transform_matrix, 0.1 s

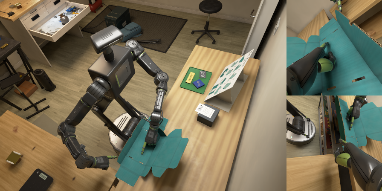R 215 -538 903, -13 -18 -97, 57 79 -22, 0, tips 28 83 88, 27 143 97, 5 40 64, -10 38 59, -21 38 54. L 398 -246 843, -2 2 -100, -9 100 2, 1, tips 30 -77 83, 28 -146 93, 5 -40 65, -10 -38 58, -22 -38 54. Base. Camera 751 -705 2138, -36 49 -79, 87 47 -11
right matrix: -0.813 0.567 -0.133 0.215 0.582 0.792 -0.181 -0.538 0.003 -0.225 -0.974 0.903; gripper: 0.000; thumb: 0.028 0.083 0.088; index: 0.027 0.143 0.097; middle: 0.005 0.040 0.064; ring: -0.010 0.038 0.059; little: -0.021 0.038 0.054
left matrix: -0.996 -0.091 -0.017 0.398 -0.091 0.996 0.017 -0.246 0.016 0.018 -1.000 0.843; gripper: 0.001; thumb: 0.030 -0.077 0.083; index: 0.028 -0.146 0.093; middle: 0.005 -0.040 0.065; ring: -0.010 -0.038 0.058; little: -0.022 -0.038 0.054
base: 0.000 0.000 0.000

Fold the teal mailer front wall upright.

right matrix: -0.738 0.663 -0.123 0.201 0.674 0.726 -0.133 -0.494 0.001 -0.181 -0.984 0.901; index: 0.027 0.145 0.094; ring: -0.010 0.037 0.059; little: -0.020 0.037 0.055
left matrix: -0.997 -0.074 -0.023 0.395 -0.076 0.993 0.089 -0.237 0.017 0.090 -0.996 0.824; gripper: 0.000; thumb: 0.030 -0.074 0.087; index: 0.033 -0.134 0.105; middle: 0.005 -0.043 0.069; ring: -0.009 -0.038 0.058
